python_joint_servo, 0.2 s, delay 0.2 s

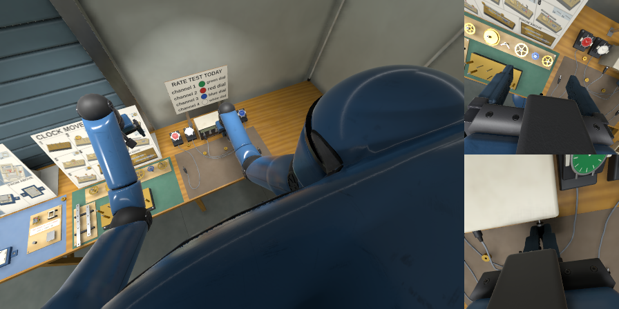R joints 17 22 70 1 -82 -4, 587 -363 48, 17 -4 -98, -21 -98 0, 10. L joints -19 36 94 -6 -114 16, 624 47 303, 28 0 -96, 0 -100 0, 94. Torso joints 803. Camera 84 -39 862, 39 -29 -87, -60 -80 0
right.servo_j([0.288, 0.383, 1.220, 0.012, -1.426, -0.074])
right.gripper.move(0.010)
left.servo_j([-0.336, 0.624, 1.635, -0.100, -1.992, 0.281])
left.gripper.move(0.094)
torso.move(0.803)

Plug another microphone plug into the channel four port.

right.servo_j([0.285, 0.391, 1.208, 0.011, -1.423, -0.071])
right.gripper.move(0.000)
